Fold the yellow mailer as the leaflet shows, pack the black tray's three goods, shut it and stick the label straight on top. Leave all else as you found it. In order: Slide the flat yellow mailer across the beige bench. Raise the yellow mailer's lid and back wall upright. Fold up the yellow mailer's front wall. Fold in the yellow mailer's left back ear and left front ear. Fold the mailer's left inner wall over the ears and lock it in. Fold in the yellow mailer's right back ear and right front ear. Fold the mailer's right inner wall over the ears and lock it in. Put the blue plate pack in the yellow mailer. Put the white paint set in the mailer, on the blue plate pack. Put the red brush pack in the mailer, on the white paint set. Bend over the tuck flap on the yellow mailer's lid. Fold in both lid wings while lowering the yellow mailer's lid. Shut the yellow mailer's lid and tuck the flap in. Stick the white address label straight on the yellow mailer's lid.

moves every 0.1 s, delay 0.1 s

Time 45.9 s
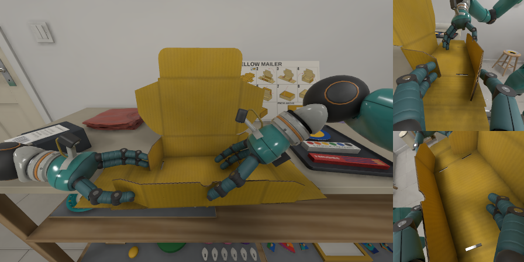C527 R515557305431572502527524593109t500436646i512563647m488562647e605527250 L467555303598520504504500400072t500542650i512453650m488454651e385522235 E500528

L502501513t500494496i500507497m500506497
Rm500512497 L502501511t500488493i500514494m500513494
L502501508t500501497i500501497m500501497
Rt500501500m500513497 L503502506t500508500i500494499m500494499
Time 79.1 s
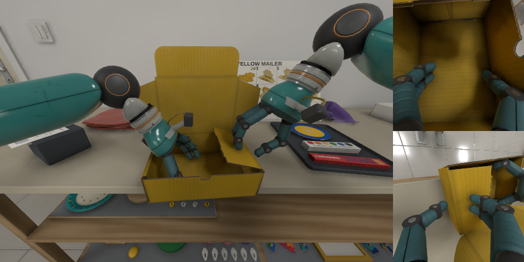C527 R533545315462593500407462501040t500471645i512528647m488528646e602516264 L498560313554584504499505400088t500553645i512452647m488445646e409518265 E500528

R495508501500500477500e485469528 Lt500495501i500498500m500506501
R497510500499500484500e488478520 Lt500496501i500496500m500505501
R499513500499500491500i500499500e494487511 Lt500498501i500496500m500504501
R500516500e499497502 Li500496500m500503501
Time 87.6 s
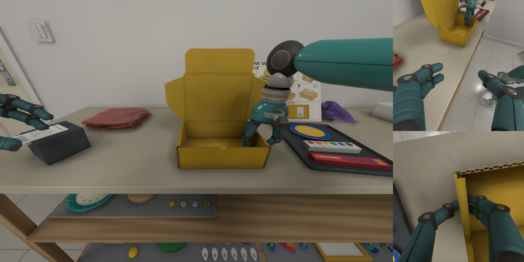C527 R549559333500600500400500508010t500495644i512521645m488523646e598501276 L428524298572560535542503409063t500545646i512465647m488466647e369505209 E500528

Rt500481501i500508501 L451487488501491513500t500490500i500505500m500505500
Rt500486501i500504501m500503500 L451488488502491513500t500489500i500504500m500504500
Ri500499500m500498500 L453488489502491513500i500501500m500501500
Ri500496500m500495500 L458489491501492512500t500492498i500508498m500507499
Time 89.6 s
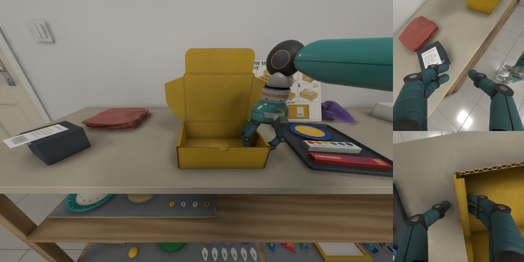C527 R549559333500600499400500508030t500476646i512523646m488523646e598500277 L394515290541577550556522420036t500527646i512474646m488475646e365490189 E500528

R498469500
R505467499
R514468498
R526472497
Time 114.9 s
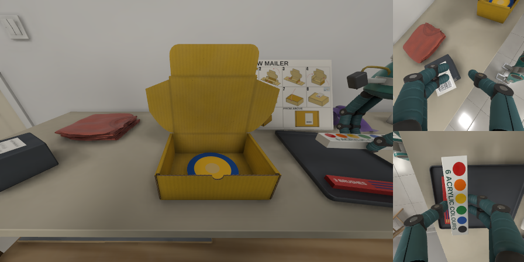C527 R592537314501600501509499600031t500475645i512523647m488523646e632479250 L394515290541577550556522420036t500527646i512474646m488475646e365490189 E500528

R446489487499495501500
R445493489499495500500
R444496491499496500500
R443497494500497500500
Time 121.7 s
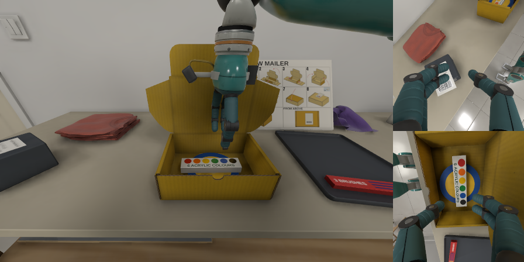C527 R518534314500600500499500600053t500464645i512534647m488534646e585488286 L394515290541577550556522420036t500527646i512474646m488475646e365490189 E500528

R551488483500501499500e548491480
R556494485500502500500e551490474
R560498489500503500500
R562501493499504500500
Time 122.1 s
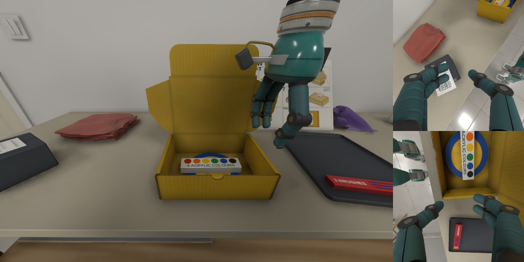C527 R541529308500600501501499600055t500463645i512536646m488535646e605484278 L394515290541577550556522420036t500527646i512474646m488475646e365490189 E500528

R562502496499505500500
R563503498500505499500
R561503498500504499500
R558503498500504500500
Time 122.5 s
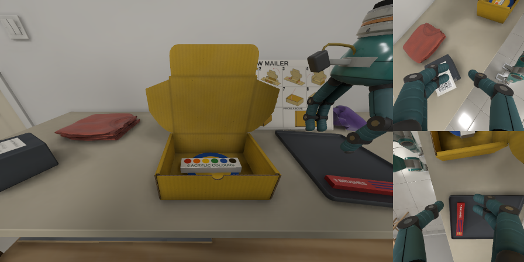C527 R565530306500600500507500600055t500463645i512536646m488535646e625479261 L394515290541577550556522420036t500527646i512474646m488475646e365490189 E500528

R553503498500504500500
R539502498500503499500
R524501499500502499500
R511500500
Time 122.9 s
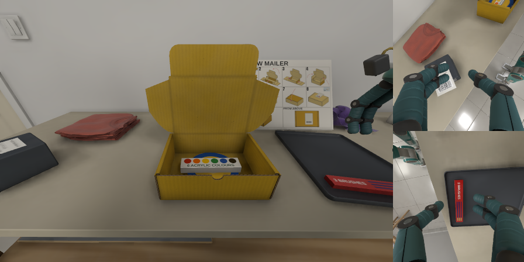C527 R589531305500600500513500599055t500463645i512536646m488535646e635473247 L394515290541577550556522420036t500527646i512474646m488475646e365490189 E500528

hold
hold
R506508500t500505500i500495500m500496500
R514516499500501500500
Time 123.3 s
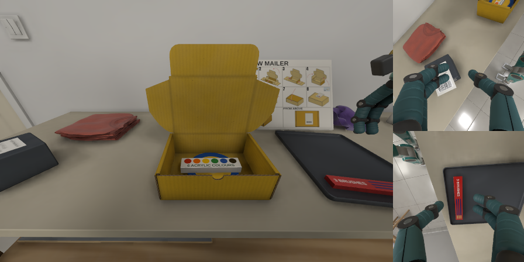C527 R591532305500600500513500599055t500463645i512536646m488535646e636472246 L394515290541577550556522420036t500527646i512474646m488475646e365490189 E500528

R522524498500502500500t500505500i500495500m500496500
R527529497501502500500t500505500i500495500m500496500
R526531497501502500500t500501500i500499500m500499500
R520530498t500505499i500496499m500497500
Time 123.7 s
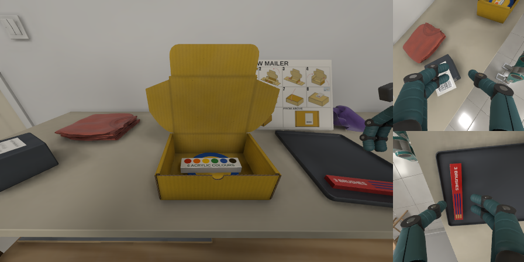C527 R601543304500600501516499599044t500469646i512530647m488531646e638474241 L394515290541577550556522420036t500527646i512474646m488475646e365490189 E500528

R513527499500501500500t500501500i500499500m500500501
R508524500t500505499i500497500m500497500e500506499
R503520500t500499500i500500501m500498500
R501513500
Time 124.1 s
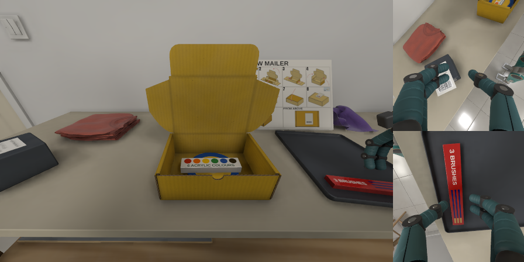C527 R607554304500600500517500599039t500473645i512528646m488529647e638477239 L394515290541577550556522420036t500527646i512474646m488475646e365490189 E500528

R500507500
hold
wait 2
R500501500
R500503500
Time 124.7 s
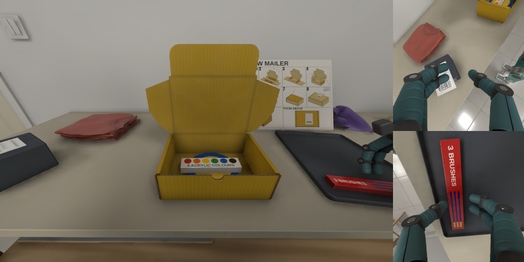C527 R606557304500600501517499599041t500471645i512528647m488528646e638479239 L394515290541577550556522420036t500527646i512474646m488475646e365490189 E500528

R500505500
R500506500
R500506500
R500506500
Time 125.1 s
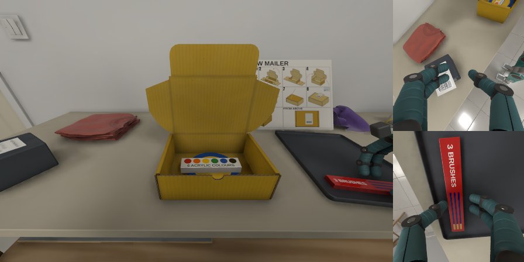C527 R606559304500600501517499599041t500471645i512528647m488528646e638480239 L394515290541577550556522420036t500527646i512474646m488475646e365490189 E500528

R500506500
R500505500
R500500499
Rt500501501
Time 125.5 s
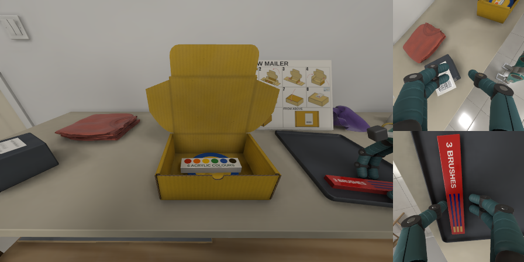C527 R607561304500600501517499599040t500470645i512528647m488528646e638481239 L394515290541577550556522420036t500527646i512474646m488475646e365490189 E500528

hold
Ri500500499
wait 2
Rt500506500i500496500m500495500
hold
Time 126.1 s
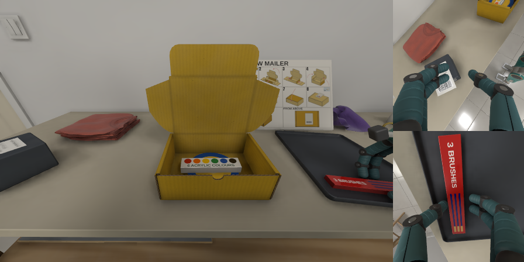C527 R607560304500600500517499599040t500471646i512528646m488528646e638480239 L394515290541577550556522420036t500527646i512474646m488475646e365490189 E500528

hold
Rt500506499i500496500m500495500
Rt500506499i500496500m500496500
Rt500505500i500496500m500495500
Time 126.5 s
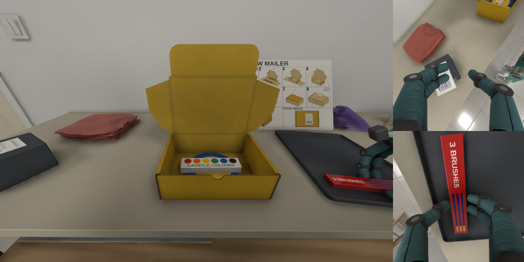C527 R606560304500600500517500599031t500476646i512524646m488523646e638480239 L394515290541577550556522420036t500527646i512474646m488475646e365490189 E500528

R500500500t500499500i500496500m500501500
Rt500503499i500499500m500497499
Rt500507497i500496499m500494498
Rt500511496i500494498m500492498
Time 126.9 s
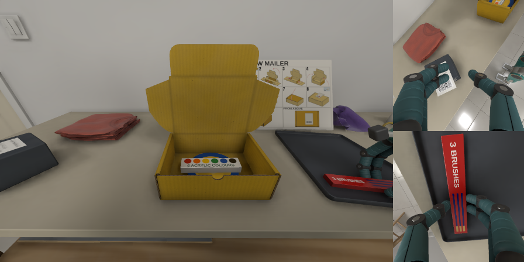C527 R606560304500600501517499599027t500478646i512522647m488522647e638480239 L394515290541577550556522420036t500527646i512474646m488475646e365490189 E500528

hold
Rm500492498
Ri500494498
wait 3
R500493500
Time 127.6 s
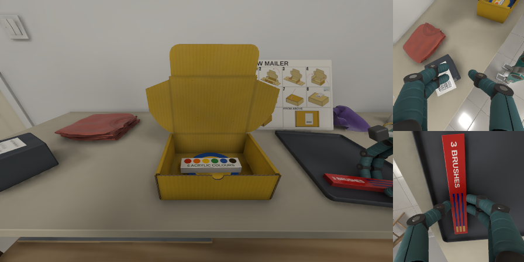C527 R606560304500600501517499599025t500479645i512521646m488522646e638480239 L394515290541577550556522420036t500527646i512474646m488475646e365490189 E500528

R500485500
R498478500
R495473500
R488469500
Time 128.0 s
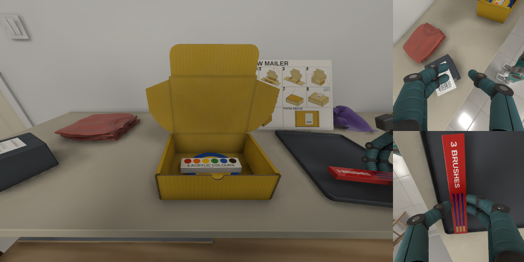C527 R606554304500600501517499599025t500479645i512521646m488522646e638477239 L394515290541577550556522420036t500527646i512474646m488475646e365490189 E500528

R480467500
R469469500500499500500
R461472500500497500500
R453478501499495500500
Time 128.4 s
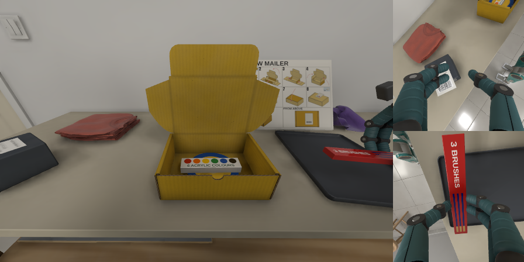C527 R595539304500600501516499599025t500479645i512521646m488522646e638473241 L394515290541577550556522420036t500527646i512474646m488475646e365490189 E500528

R448483502499494500500
R445489502499493500500
R444493502499492500500
R444496503500493501500
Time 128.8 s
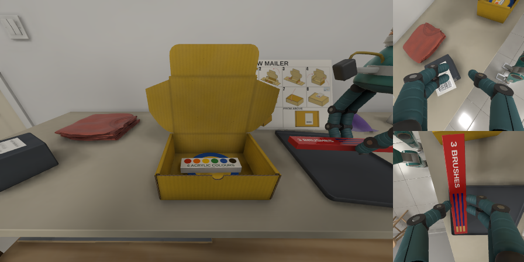C527 R572532304501600500506500600025t500479645i512521646m488522646e630478254 L394515290541577550556522420036t500527646i512474646m488475646e365490189 E500528

R443498503500494501500
R443499503e461509537
R443500503500498500500
R444502504
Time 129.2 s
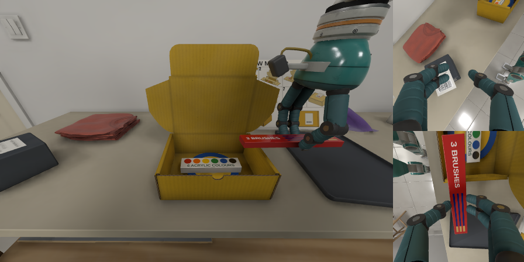C527 R547531306500600500499500600025t500479645i512521646m488522646e615484271 L394515290541577550556522420036t500527646i512474646m488475646e365490189 E500528

R448503505
R454503507
R459502510500500501500
R465503512
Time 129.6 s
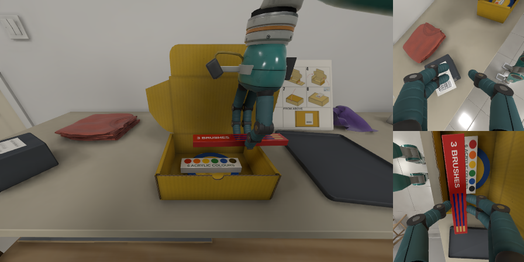C527 R527533308501600500498500600025t500479645i512521646m488522646e595487283 L394515290541577550556522420036t500527646i512474646m488475646e365490189 E500528

R472503514
R480503512
R487501508
R494500504
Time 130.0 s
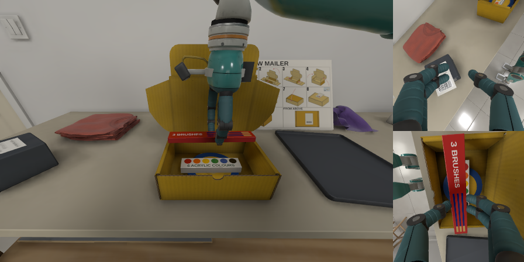C527 R513534313500600500498500600025t500479645i512521646m488522646e583487287 L394515290541577550556522420036t500527646i512474646m488475646e365490189 E500528

hold
hold
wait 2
R500504503
R500509506
